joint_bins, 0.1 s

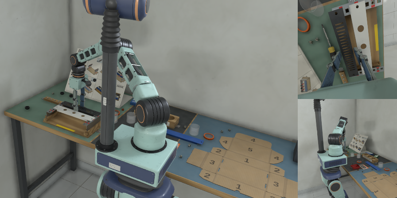R joints -51 60 20 65 -20 59 -17, 333 559 82, 0 -1 -100, -100 0 0, 48. Torso joints 427. Base. Camera -980 -378 962, 83 33 -45, 41 -91 9

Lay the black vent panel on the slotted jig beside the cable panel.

130 130 130 125 130 131 125 107 128 128 128 128
